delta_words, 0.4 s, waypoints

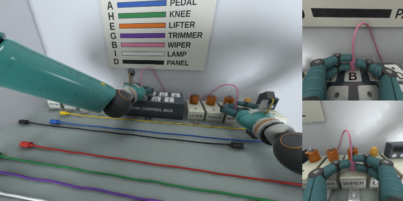R 297 200 387, 13 10 99, 99 1 -13, 6, tips 0 -13 129, 12 8 131, -12 12 131. L -45 171 505, 18 14 97, 98 4 -19, 6, tips 0 13 129, 12 -9 130, -12 -12 131. Base. Head -7 25. Camera 1062, 0 42 91, 100 0 0

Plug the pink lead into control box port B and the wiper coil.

R down 1 near 1 tipaway 0 open 13t500493500i500511499m500507499 L down 1 tipaway 0 open 14t500508501i500490501m500492500 B500500500 E501500
